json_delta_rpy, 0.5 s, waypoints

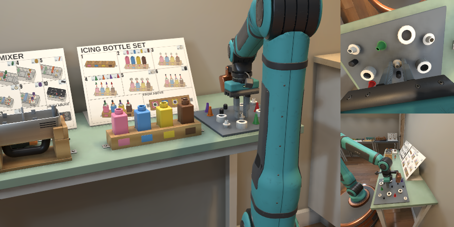R 388 -297 32, 0 0 -100, 39 92 0, 23. Camera -494 848 506, 70 -64 -31, -68 -73 -4

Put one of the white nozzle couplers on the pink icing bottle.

{"arm": {"position": {"x": 12.2, "y": 32.4, "z": 62.6}, "rotation": {"roll": -0.1, "pitch": -0.1, "yaw": 0.0}, "grip": 0.00}}
